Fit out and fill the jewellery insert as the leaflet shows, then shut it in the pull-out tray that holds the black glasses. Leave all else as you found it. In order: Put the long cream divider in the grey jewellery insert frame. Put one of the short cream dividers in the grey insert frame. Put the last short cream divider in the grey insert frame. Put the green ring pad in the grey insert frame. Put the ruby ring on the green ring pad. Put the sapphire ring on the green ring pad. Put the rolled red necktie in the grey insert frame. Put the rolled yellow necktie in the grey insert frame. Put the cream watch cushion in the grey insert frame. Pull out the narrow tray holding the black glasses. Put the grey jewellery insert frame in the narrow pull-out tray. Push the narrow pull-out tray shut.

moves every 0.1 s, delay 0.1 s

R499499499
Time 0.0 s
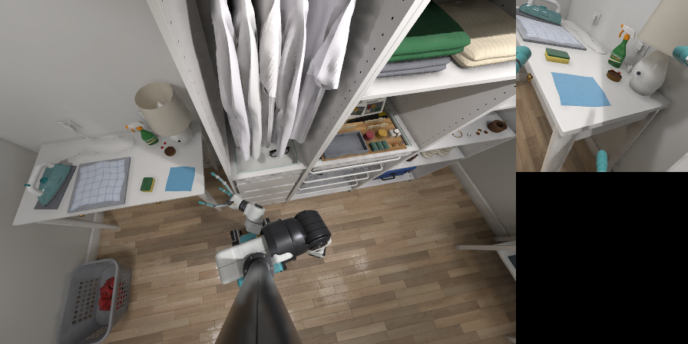C567 R433730323414515548550513586175t500404700i583548700m417548700e573744250

hold
B499498500
B498496499
B497494499
B497493499
B497492499
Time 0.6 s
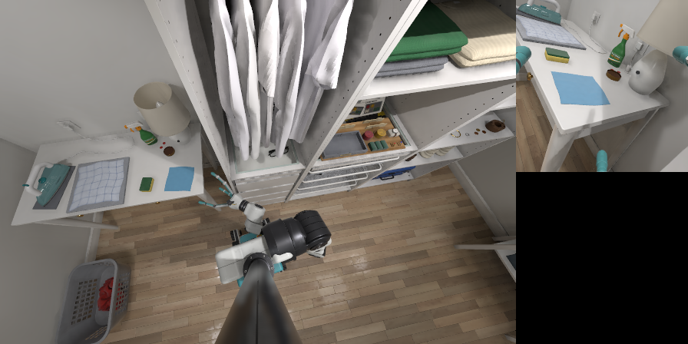C567 R434730323414515548550513586175t500404700i583548700m417548700e573744250

B496491499
B496491499
B496491499
B496491499
B496492499
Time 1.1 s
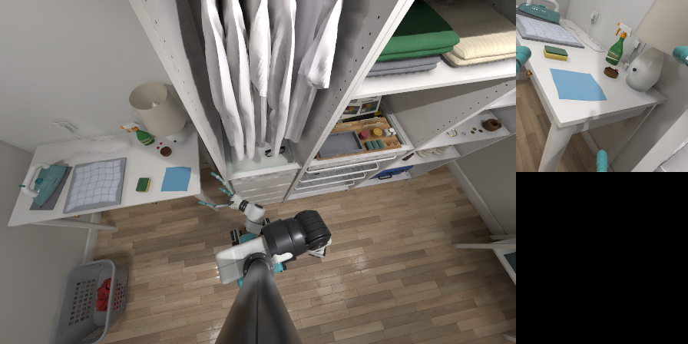C567 R433730323414515548550513586175t500404700i583548700m417548700e573744250

B497494499
B498496499
B499497500
hold
hold
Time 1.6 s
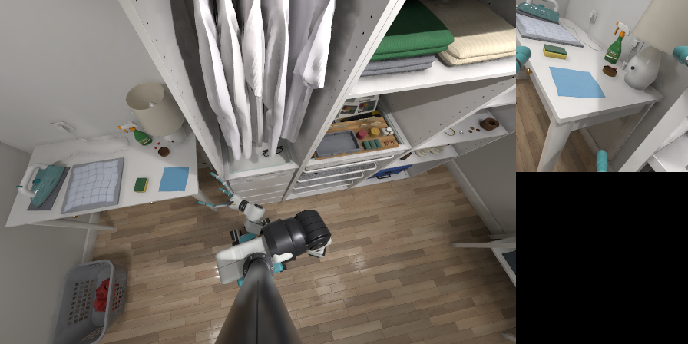C567 R433730323414515548550513586175t500404700i583548700m417548700e572744249

B499499499
B499498499
B498497500
B498496500
B498495499
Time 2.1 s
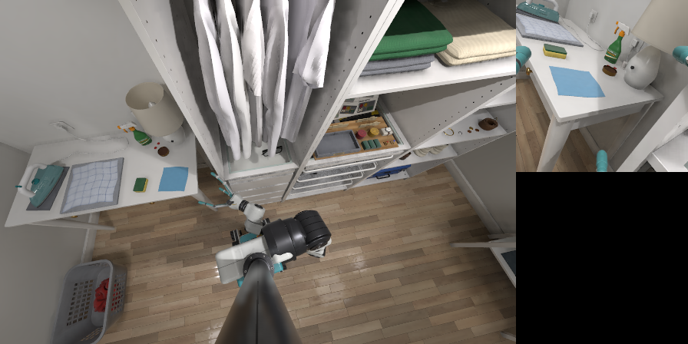C567 R433730323414515548550513586175t500404700i583548700m417548700e573744250

B498495499
B498495499
B498496500
B498496500
B499497500
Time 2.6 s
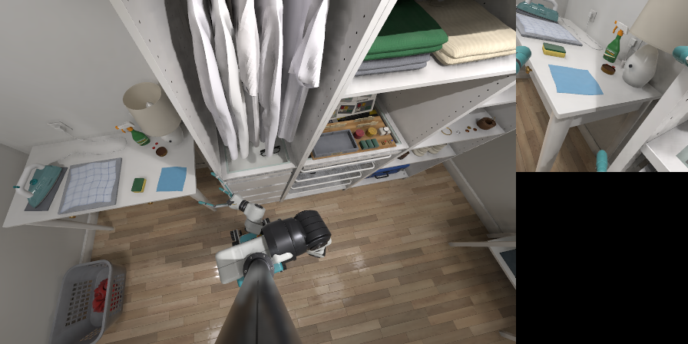C567 R433730323414515548550513586175t500404700i583548700m417548700e573744250

B499497499
R499500500
hold
hold
hold
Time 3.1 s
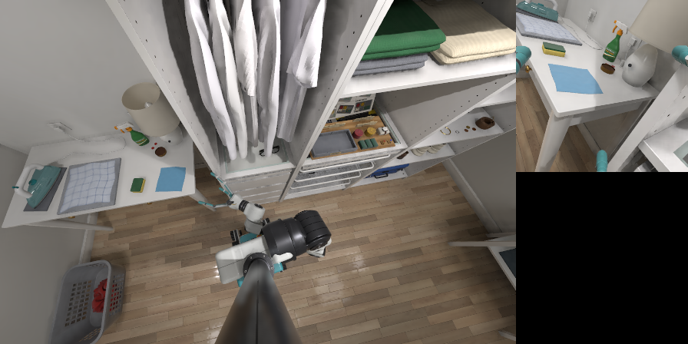C567 R433730323414515548550513586175t500404700i583547700m417548700e573744250

hold
Ri501502499
hold
R499499499
Ri501503500
hold
hold
Ri501502499
hold
hold
hold
Ri501502499
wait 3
B495501500
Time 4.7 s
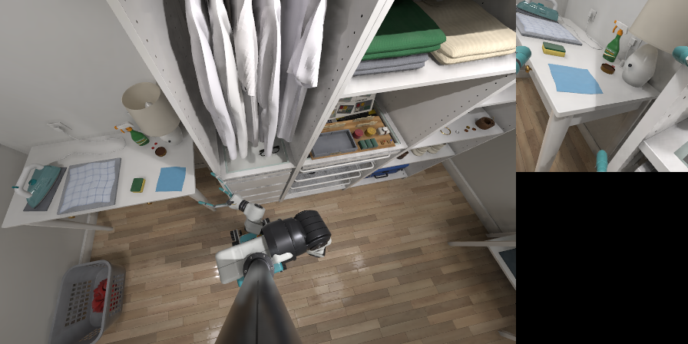C567 R433730323414515548550513586175t500404700i583548700m417548700e573744250

Ri502503499 B482504500
B467507500
Ri501500500 B458508500
Ri499498501 B459508499
B469506499
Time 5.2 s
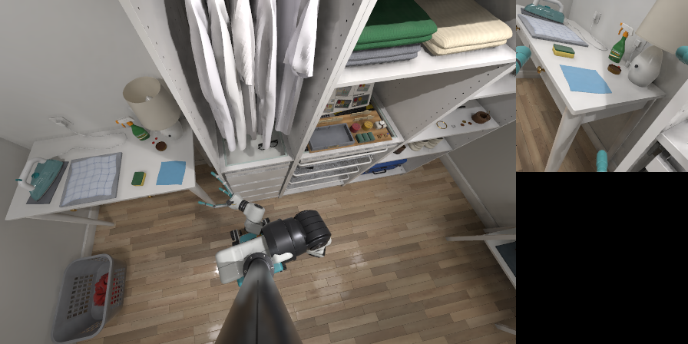C567 R433730323414515548550513586175t500404700i585550699m417548700e572744252

B485502500
B496497500
B498490499
B495482497
B493475496
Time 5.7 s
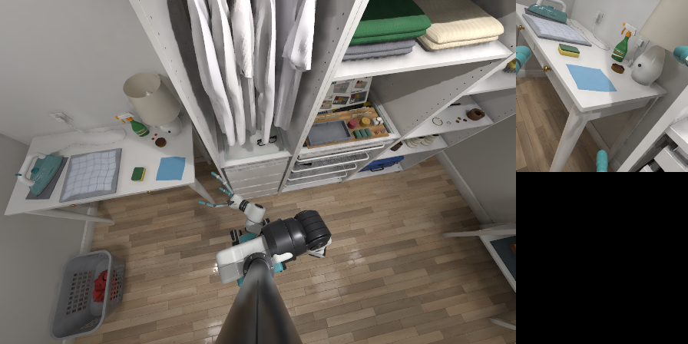C567 R435731323414516548550513586175t500404700i584549700m417548700e575744250

B491469495
B488463495
B486457494
B484451493
B482446492
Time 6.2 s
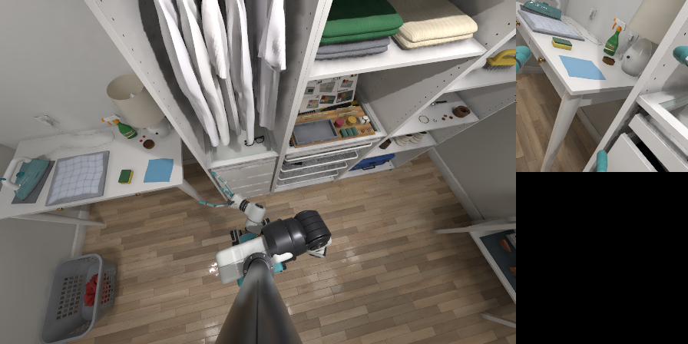C567 R435730324414515548550513586175t500404700i584549700m417548700e573744251

B481442491
B480438490
B479435490
B478433490
B477431490
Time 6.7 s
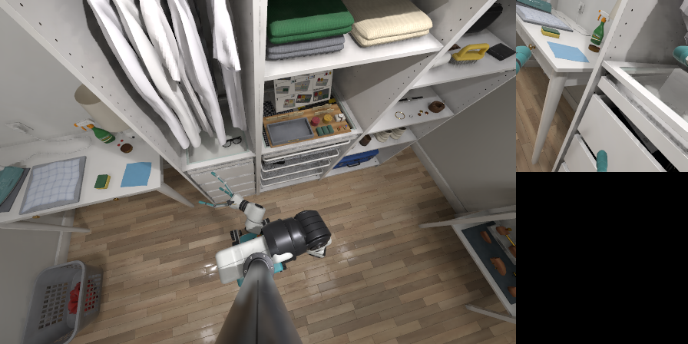C567 R434731323414515548550513586175t500404700i584549700m417548700e575744250

B477430490
B477430490
B477430489
B477431490
B478434490
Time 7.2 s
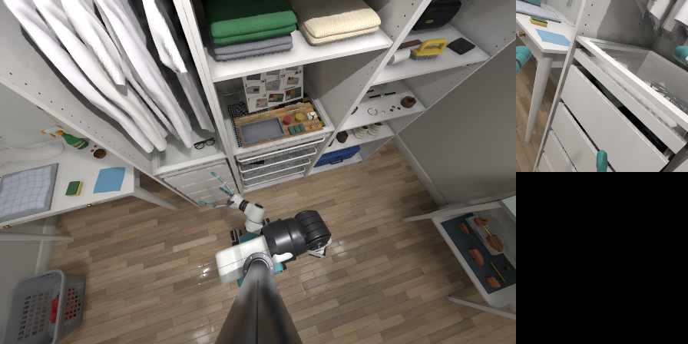C567 R434730323414515548550513586175t500404700i584549700m417548700e570744250

B480437490
B481441491
B482445492
B483449493
B485454493
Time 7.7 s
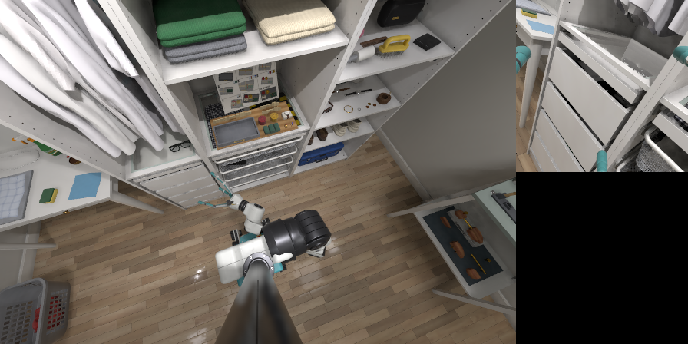C567 R432730323414515548550513586175t500404700i584549700m417548700e569744249

B487460494
B489467495
B492474496
B494481497
B496487498
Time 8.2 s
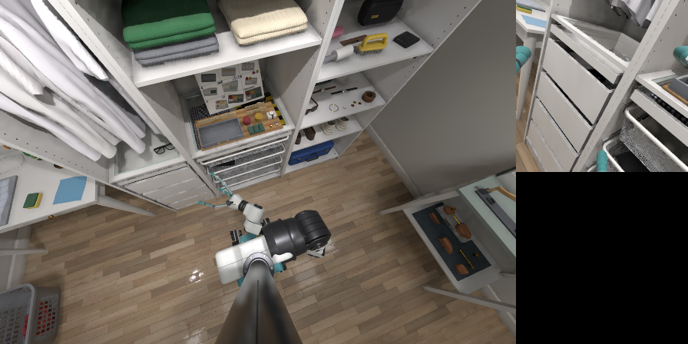C567 R431730322414515548550513586175t500404700i584549700m417548700e569744249

hold
hold
hold
hold
hold
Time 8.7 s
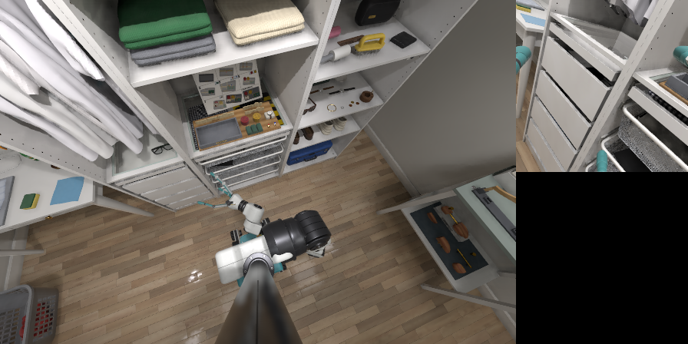C567 R432730323414515548550513586175t500404700i584549700m417548700e571744249

hold
R500499500
R499499500
R497498501
R495497502500499500500
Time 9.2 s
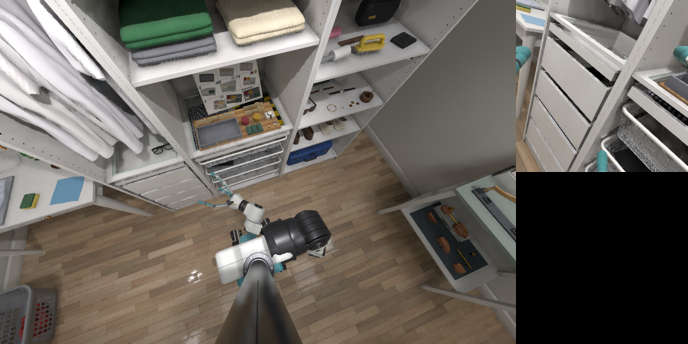C567 R433730323414515548550513586175t500404700i584549700m417548700e573744250

R492495503501498500500
R489493505501497499500
R487492506501496499500
R485491507501496498500
R483490508501495498500
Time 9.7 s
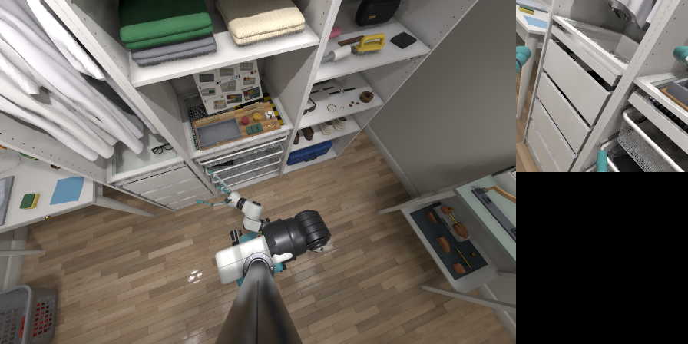C567 R430728325412515545547512587175t500404700i584549700m417548700e571745256

R481488508502494497500
R480487509503493496500
R479487508503492495500
R478487508503492495500
R477487507504491494500
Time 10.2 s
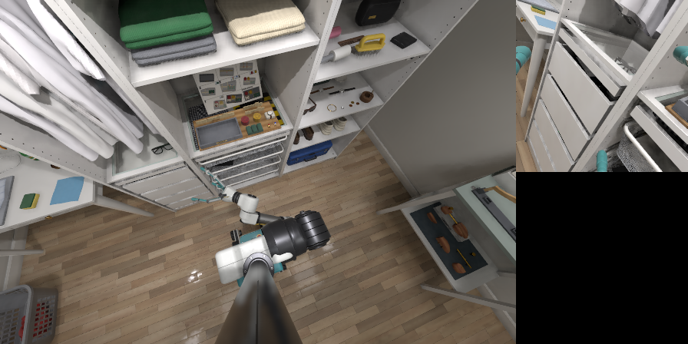C567 R423725327410517539541508591175t500404700i584549700m417548700e567746272

R477487507504491492500
R478487507505490490500
R480488507506490489500e487478570
R482489506507490487500e488472571
R484490507508490486500e488467571
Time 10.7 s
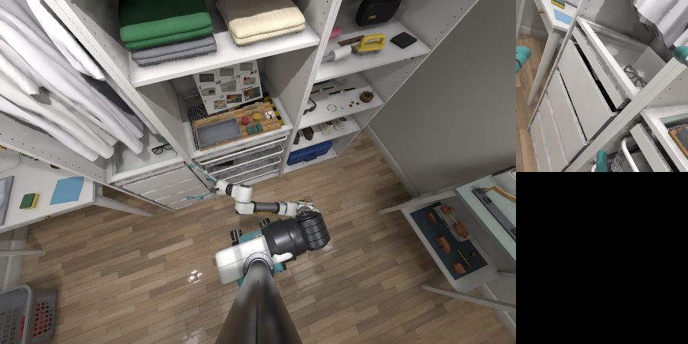C567 R414720330408526529529498596175t500404700i584549700m417548700e561742295

R487490508508490485500e488462569
R491492509509490483500e489457568
R494492511510491482500e489452565
R498493513511492481500e490448562
R503493515511493480500e491444559
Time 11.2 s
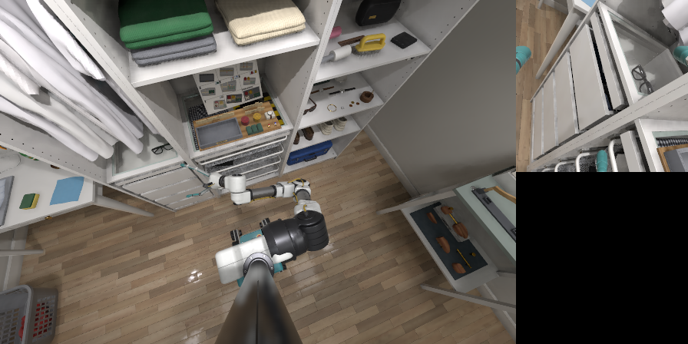C567 R410718333411540522516483597175t500404700i583549700m417548700e555728321

R507494517511494479500e493441555
R511493520512495479500e494438550
R515492522512496478500e495436544
R518491524512497478500e497434540
R521489525512498478500e499435535
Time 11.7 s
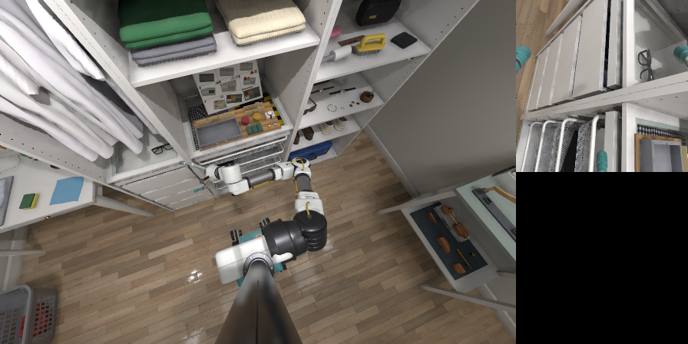C567 R414717341424561524500464593175t500404700i583549700m417548700e552706342

R524487526511499479500e499437529
R526485527511500480500e501438524
R528484526511501481500e503439520
R528482526510502482500e503442516
R528482524510502482500e504446513
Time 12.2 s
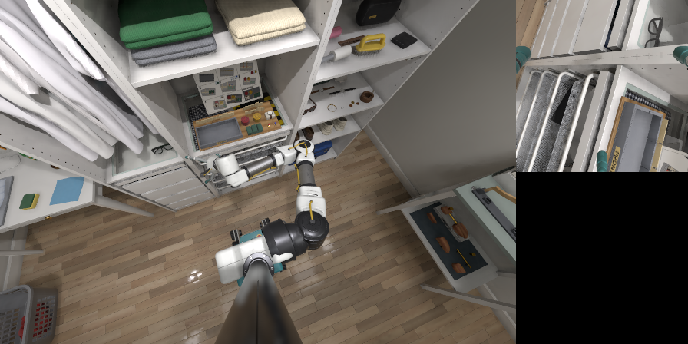C567 R425713352442574534488451586175t500404700i583549700m417548700e551682353

R528481523509502483500e503450509
R527481521508503485500e503456506
R525482518507503487500e505459504
R523483515506503489500e504464502
R520485513505503490500e504469501
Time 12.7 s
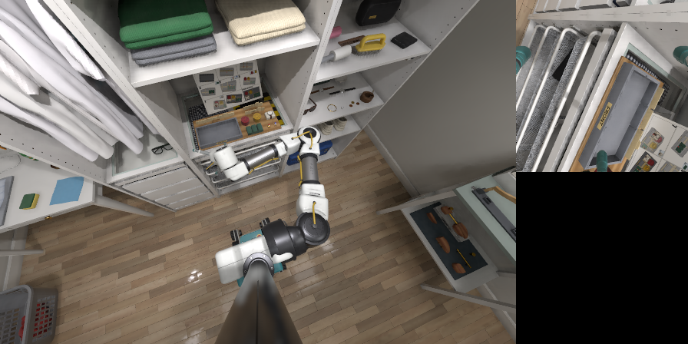C567 R436708361458579544480445581175t500404700i583549700m417548700e552663357

R517486510504502492500e504474500
R513488508503502493500e503479500
R510492505
R506494503502501497500
hold
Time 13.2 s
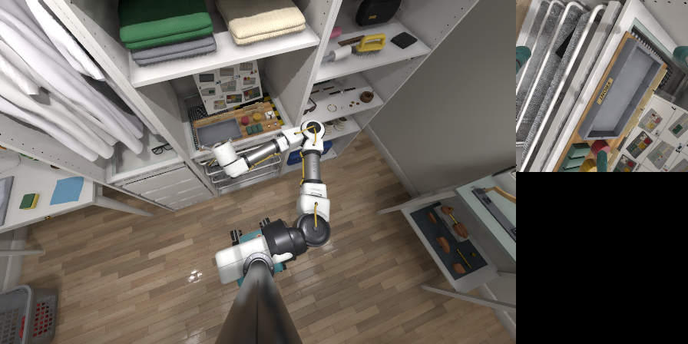C567 R444703366468581549477443579175t500404700i583549700m417548700e553653357

hold
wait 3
R499499498
R498498497
hold
hold
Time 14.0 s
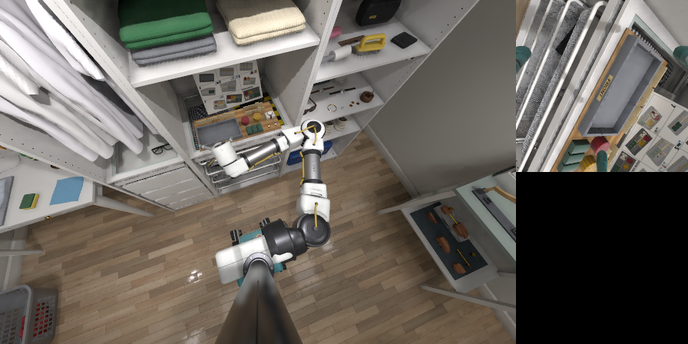C567 R444702366469581550476442578175t500404700i583549700m417548700e553652357

hold
hold
B501500500
B509501500
B522501501
B536501501
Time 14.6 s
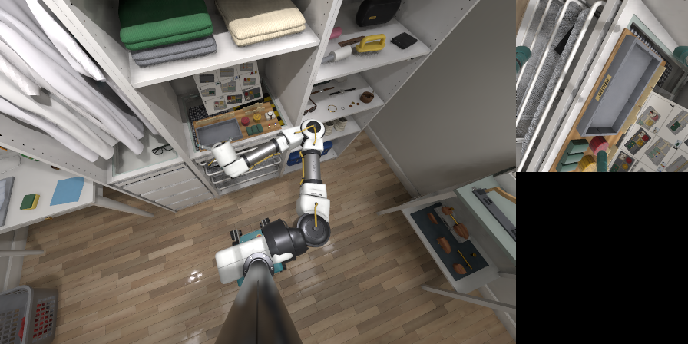C567 R443702367469581550477442578175t500404700i583549700m417548700e552652358

B548501502
B557501502
B561501502
B560501502
B555501502
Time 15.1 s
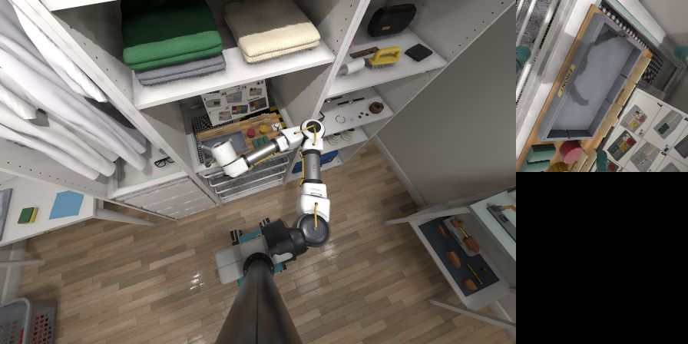C567 R444702366469581550476442578175t500404700i583549700m417548700e554652354

B547501501
B536501501
B521501501
hold
hold
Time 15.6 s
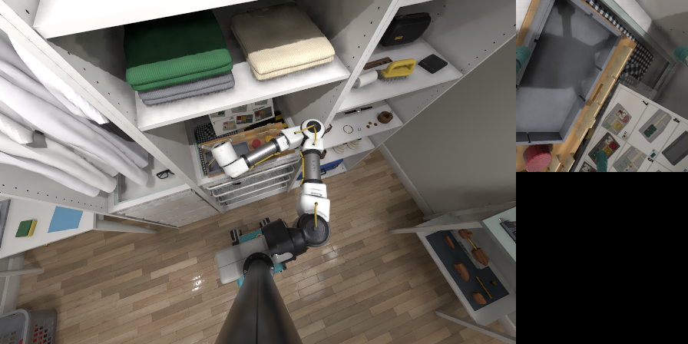C567 R444702365469581550476443579175t500404700i583549700m417548700e553652355

hold
hold
hold
hold
hold
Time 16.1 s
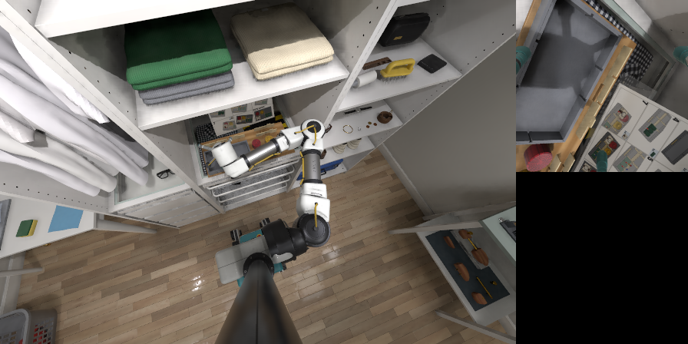C567 R444702366469581550476442578175t500404700i583549700m417548700e553652357

R503502506497499501500t500504500i496497500m504498500
R506505514493498502500t500510500i491495500m509495500
R509507521490498504500t500512500i491494500m510494500
R511508523489498504500t500511500i491495500m509494500
R510508524489497505500t500511500i491495500m509495500
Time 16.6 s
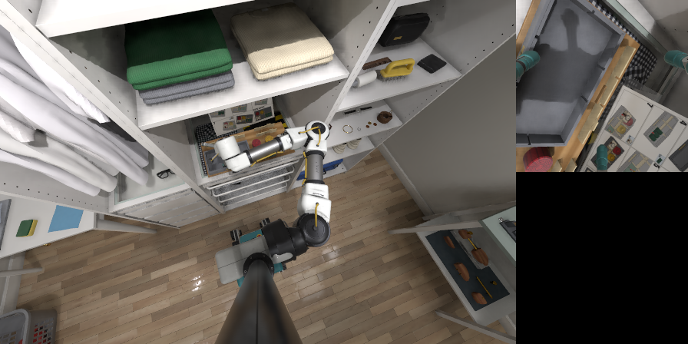C567 R446704370466583544476448582157t500415700i574543700m427542700e557653356

R510509523489497504500t500511500i491495500m510495500
R510508524489497505500t500511500i491495500m510495500
R510508524489497504500t500511500i491495500m510494500
R510509524489497504500t500511500i491495500m509494500
R510509524489498504500t500511500i491495500m510494500
